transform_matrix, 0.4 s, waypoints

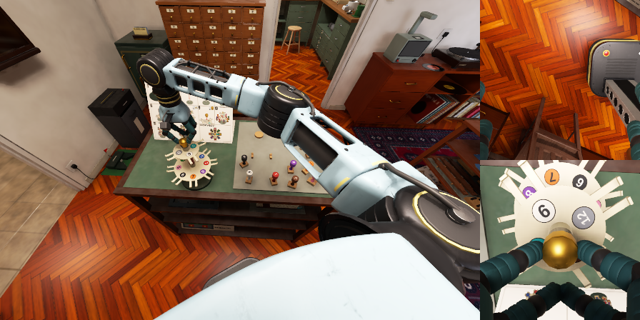R 564 -32 233, 0 0 -100, 44 90 0, 21, tips 18 -18 130, 19 19 130, -19 6 126, -19 -5 126. L 292 450 398, 0 0 -100, 0 -100 0, 112, tips 19 66 131, 19 -66 131, -19 -66 131, -19 66 131. Base. Head -26 52. Camera 121 -30 622, 55 -27 -79, -44 -90 0
right matrix: -0.900 0.437 0.000 0.564 0.437 0.900 0.002 -0.032 0.001 0.002 -1.000 0.233; gripper: 0.021; thumb: 0.018 -0.018 0.130; index: 0.019 0.019 0.130; middle: -0.019 0.006 0.126; ring: -0.019 -0.005 0.126
left matrix: 1.000 -0.002 -0.005 0.292 -0.002 -1.000 0.002 0.450 -0.005 -0.002 -1.000 0.398; gripper: 0.112; thumb: 0.019 0.066 0.131; index: 0.019 -0.066 0.131; middle: -0.019 -0.066 0.131; ring: -0.019 0.066 0.131
base: 0.000 0.000 0.000
head: -0.451 0.916

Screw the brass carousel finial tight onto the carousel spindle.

right matrix: -0.051 0.999 0.002 0.548 0.999 0.051 -0.001 -0.042 -0.001 0.002 -1.000 0.233; gripper: 0.007; thumb: 0.019 0.002 0.122; index: 0.019 -0.012 0.115; middle: -0.019 -0.010 0.117; ring: -0.019 0.010 0.117
